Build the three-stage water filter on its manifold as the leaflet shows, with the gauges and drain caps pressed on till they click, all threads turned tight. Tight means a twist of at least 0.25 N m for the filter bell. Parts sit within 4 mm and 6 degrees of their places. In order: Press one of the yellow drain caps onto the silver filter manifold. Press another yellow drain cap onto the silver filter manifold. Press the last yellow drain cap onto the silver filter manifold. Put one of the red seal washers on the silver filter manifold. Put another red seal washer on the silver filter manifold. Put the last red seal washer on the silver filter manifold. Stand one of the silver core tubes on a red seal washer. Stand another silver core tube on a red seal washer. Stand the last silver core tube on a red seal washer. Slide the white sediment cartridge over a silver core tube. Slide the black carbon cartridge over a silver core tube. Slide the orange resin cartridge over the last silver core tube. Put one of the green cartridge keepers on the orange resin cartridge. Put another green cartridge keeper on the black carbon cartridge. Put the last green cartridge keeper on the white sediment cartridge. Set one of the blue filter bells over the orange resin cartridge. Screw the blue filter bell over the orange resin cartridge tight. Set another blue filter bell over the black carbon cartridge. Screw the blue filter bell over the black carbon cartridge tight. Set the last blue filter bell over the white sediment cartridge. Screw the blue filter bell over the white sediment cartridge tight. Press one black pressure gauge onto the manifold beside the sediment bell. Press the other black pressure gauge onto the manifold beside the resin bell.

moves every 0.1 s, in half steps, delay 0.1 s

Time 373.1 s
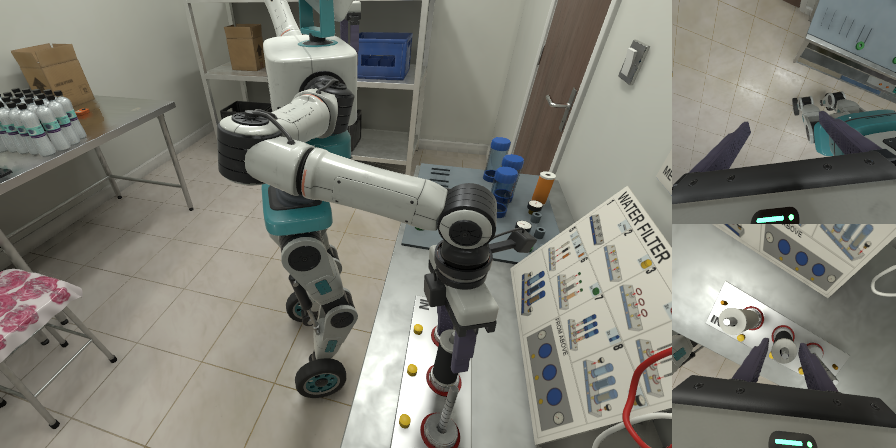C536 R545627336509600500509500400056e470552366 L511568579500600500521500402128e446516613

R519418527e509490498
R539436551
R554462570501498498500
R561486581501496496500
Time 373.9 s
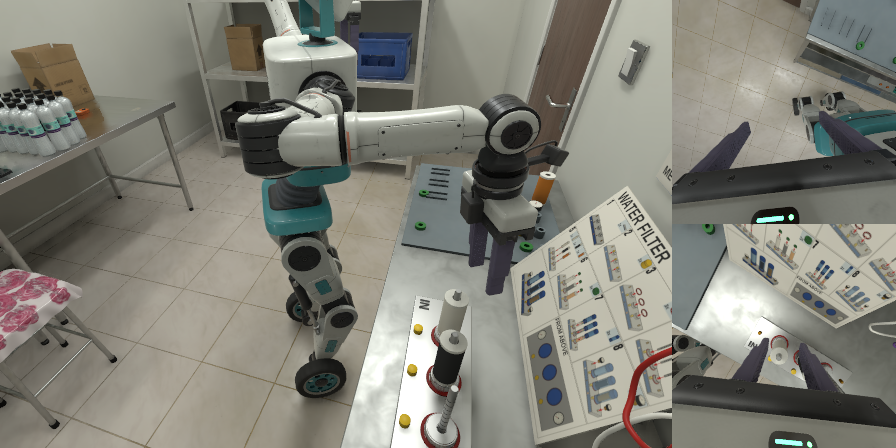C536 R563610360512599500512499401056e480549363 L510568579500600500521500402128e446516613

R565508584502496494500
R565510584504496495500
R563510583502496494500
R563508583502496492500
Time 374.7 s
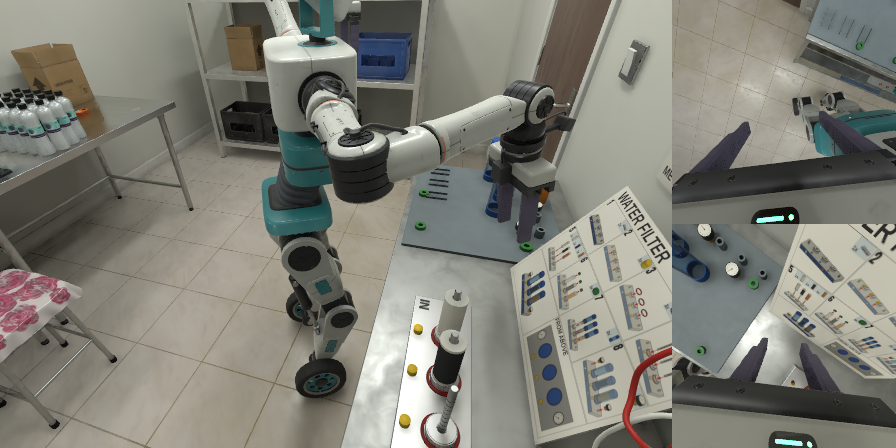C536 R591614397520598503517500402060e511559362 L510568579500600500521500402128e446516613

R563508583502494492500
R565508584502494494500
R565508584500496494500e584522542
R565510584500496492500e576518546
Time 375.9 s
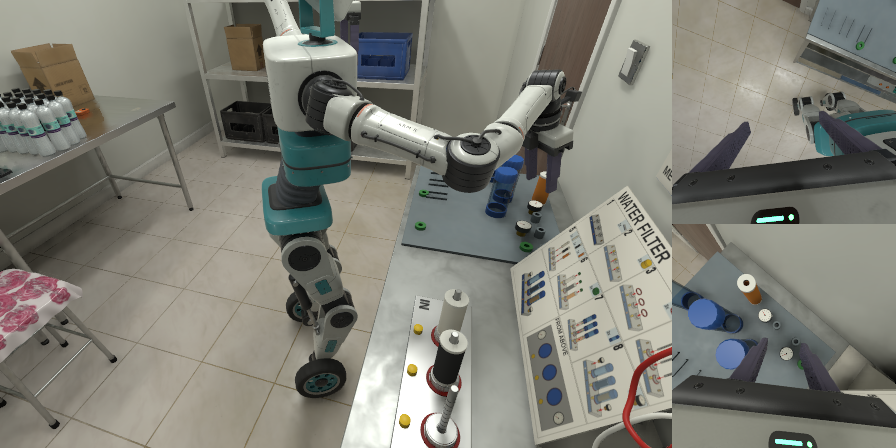C536 R635621456531595509527500404060e563575400 L511568579500600500521500402128e446516613

R563510582502496494500
R563512583500496494500
R560514579500498494500
R554516570502498494500
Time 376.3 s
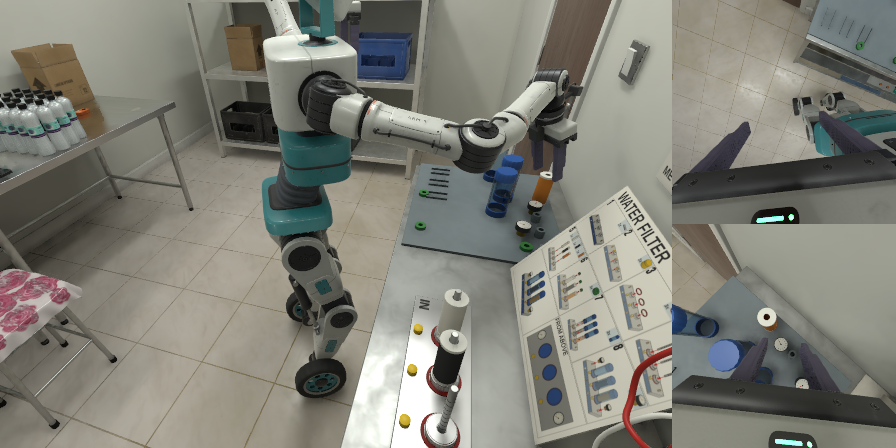C536 R647623472534593511530500404060e569574415 L511568579500600500521500402128e446516613

R543516552
R528518531
R514514515
R507508504
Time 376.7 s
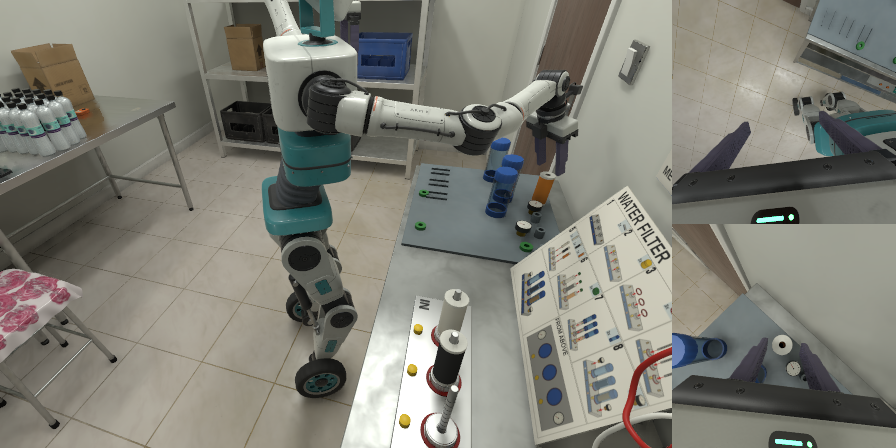C536 R656627484535593511530500405060e573574431 L511568579500600500521500402128e446516613

R502502501
hold
hold
R502516499
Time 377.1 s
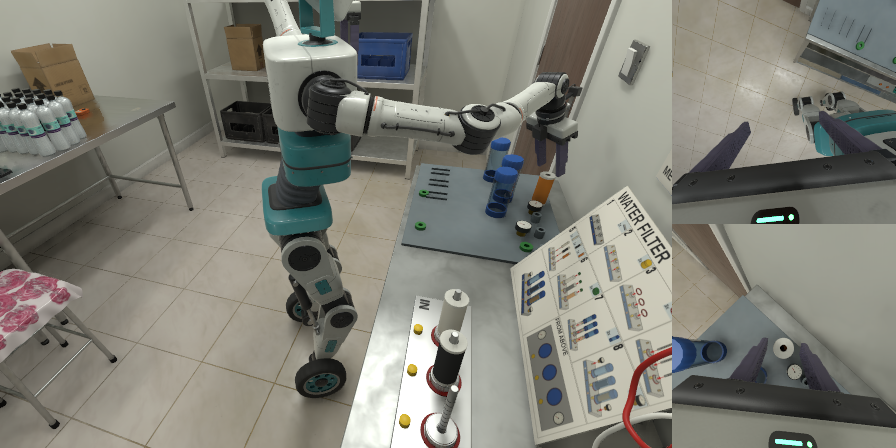C536 R656627485536593512530500405060e573574432 L510568579500600500521500402128e446516613

R502534499
R500544500
R500544500
R500538500
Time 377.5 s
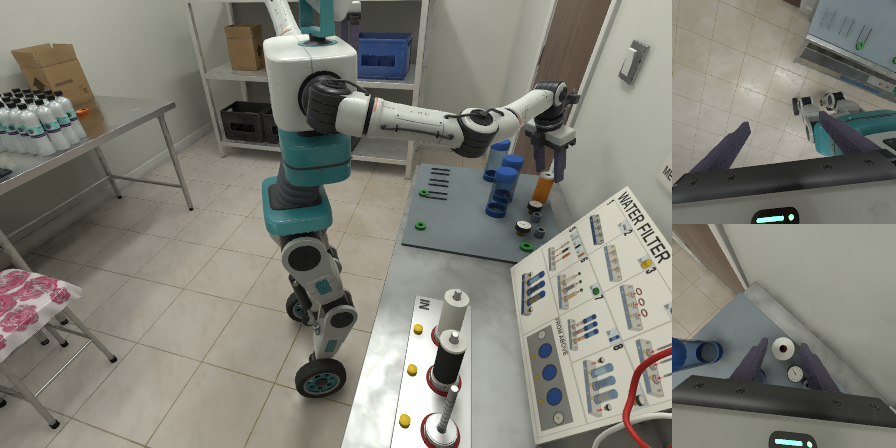C536 R657633484536593512530500405060e572576432 L511568579500600500521500402128e446516613

R500526500
R500512500
R500504500
hold
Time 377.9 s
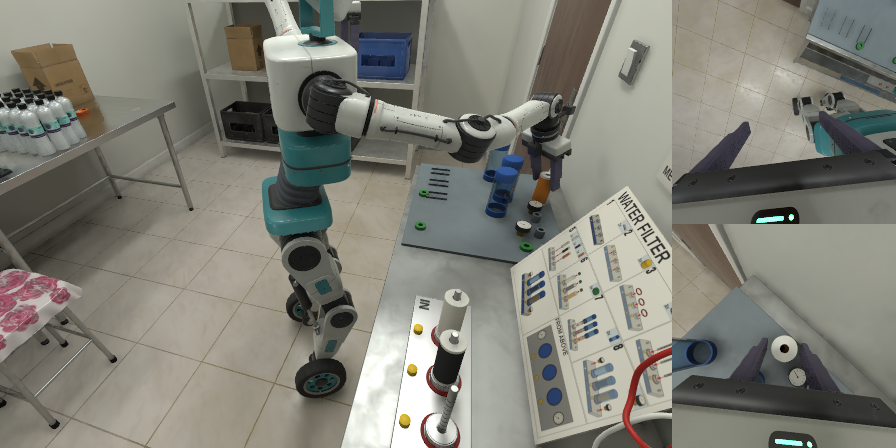C536 R657640484536593512531500405060e572579432 L511568579500600500521500402128e446516613

R500500500500500500460
R500498500500500500460
R500498500500500500460
hold
R500500500500500500460
R500500500500500500490
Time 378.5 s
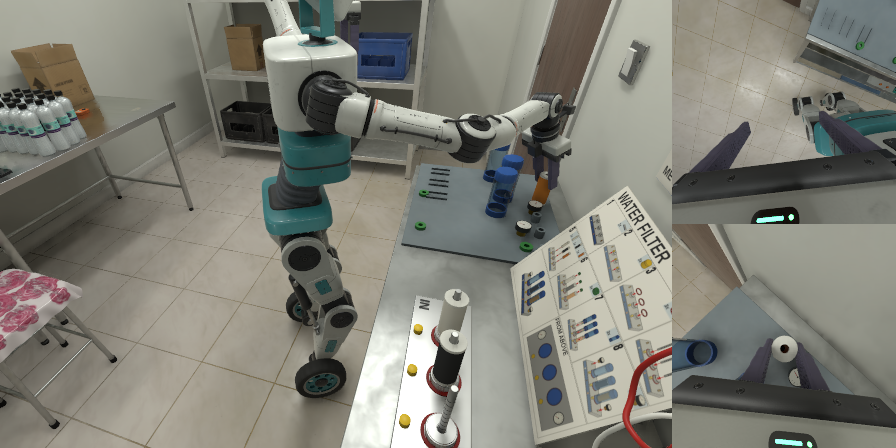C536 R657639485536593512531500405041e572579432 L510568579500600500521500402128e446516613

R500498500500500500490
R500482500500500500490
R499462498
R492438485
R479422471
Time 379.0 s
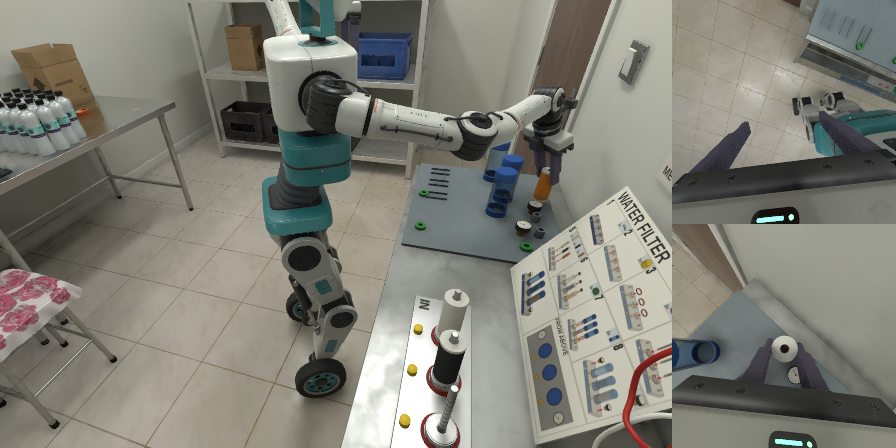C536 R656632483536592511531500405041e572576430 L511568579500600500521500402128e446516613

R466422452
R456434437
R449448426
R444458421
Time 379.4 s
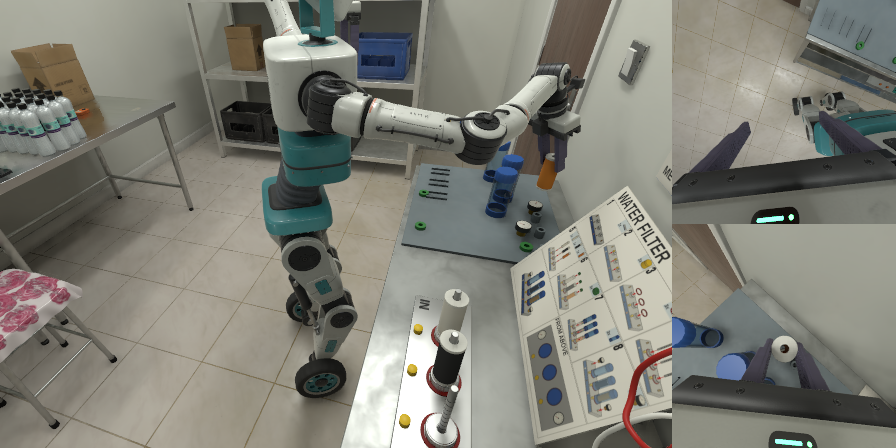C536 R647617470537592512531500405041e569572412 L511568579500600500521500402128e446516613

R443466418
R442472416499498502500
R440478415
R440482415
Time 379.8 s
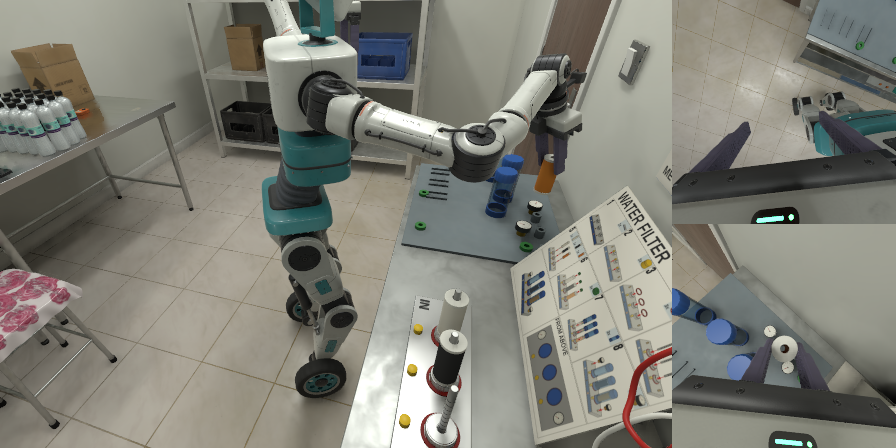C536 R636611455537592512531500405041e562571398 L511568579500600500521500402128e446516613

R440484413
R440486413
R440488413
R440488413499498502500
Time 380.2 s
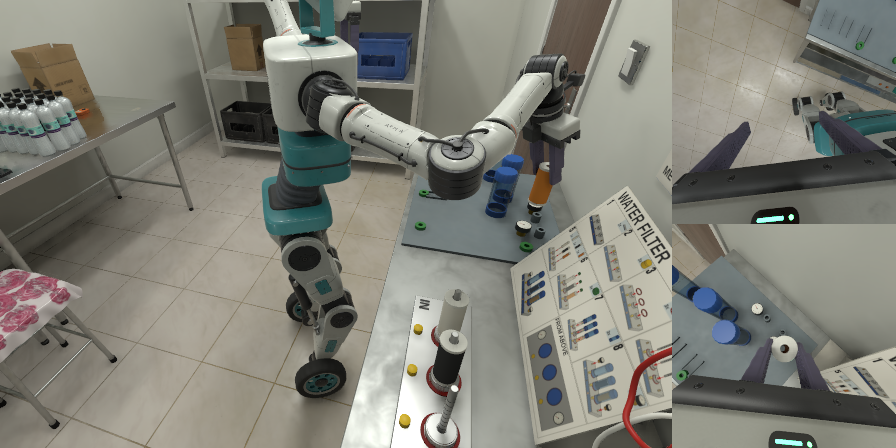C536 R623607436537592512531500405041e548569381 L511568579500600500521500402128e446516613

R440486413
R440486415
R440488415
R440488415
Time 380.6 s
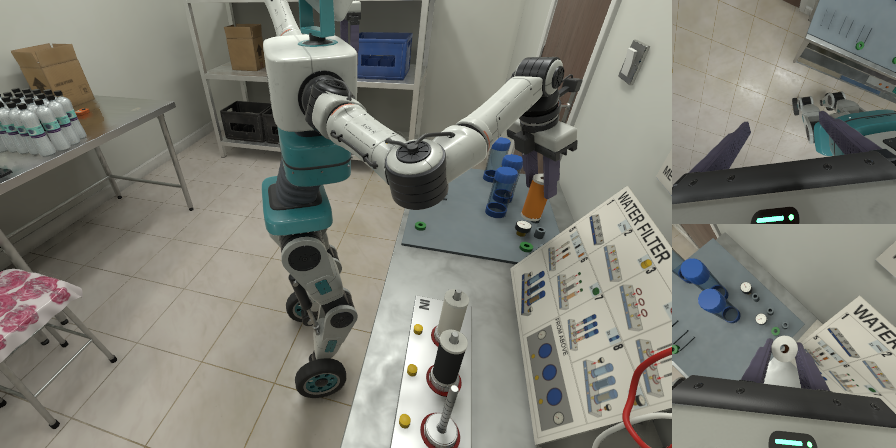C536 R610604417536592512532500405041e530565368 L511568579500600500521500402128e446516613

R440486413500498500500
R440486413
R440486415e405472488
R440486415e416482496
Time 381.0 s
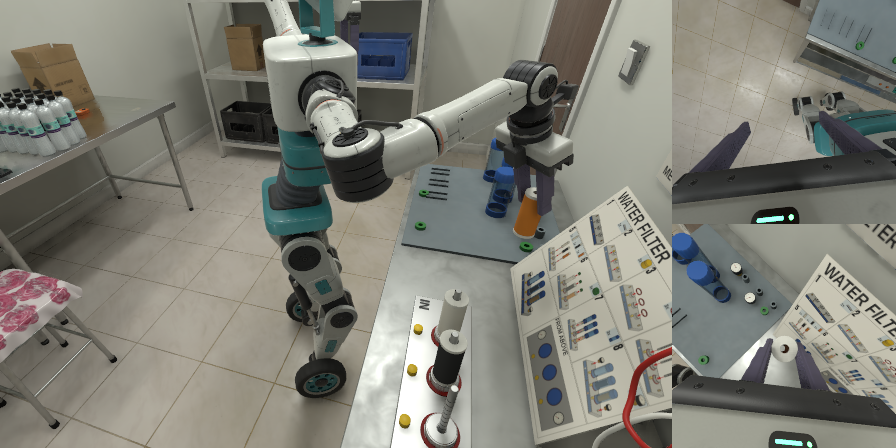C536 R597602398536592512533500406041e507557361 L510568579500600500521500402128e446516613

R442484414
R442486414
R440488415499498502500
R440486415
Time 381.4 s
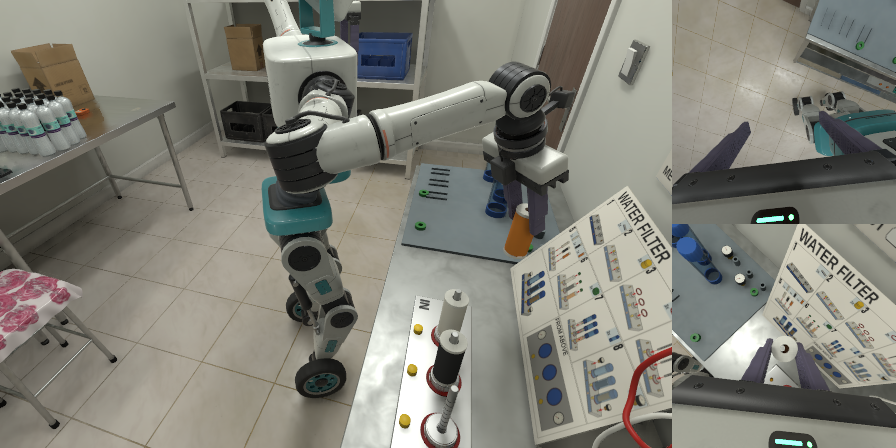C536 R584599379536592513533500406041e489553361 L510568579500600500521500402128e446516613

R440486413
R440486413
R442486416e462506509
R442488416
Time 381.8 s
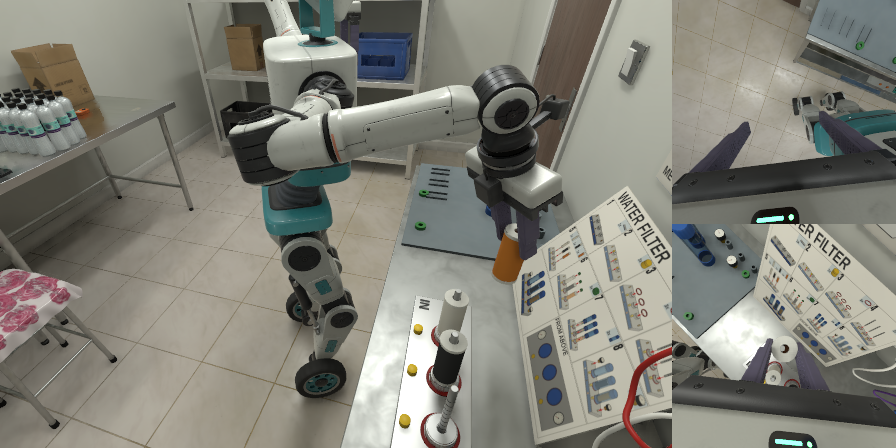C536 R571596360536592513534500406041e476551364 L510568579500600500521500402128e446516613

R442488416
R440488415
R440490413
R440492413
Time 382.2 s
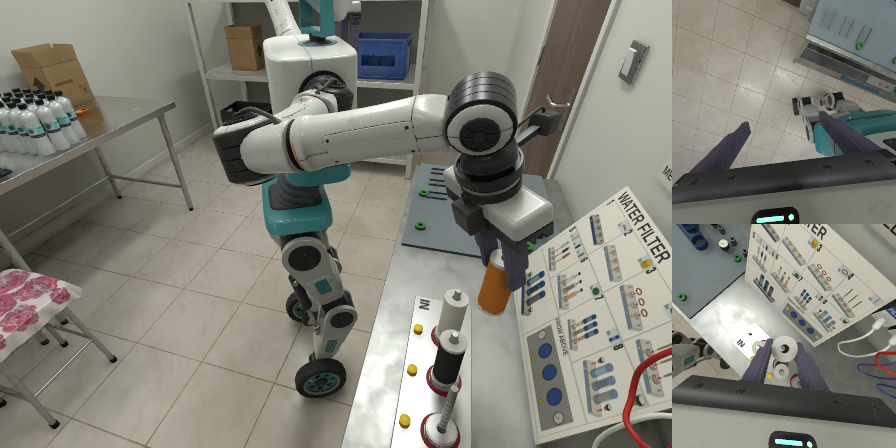C536 R558593341536592513534500406041e470552365 L510568579500600500521500402128e446516613

R440494415499498502500
R442498416
R448504424e516504494
R455510434
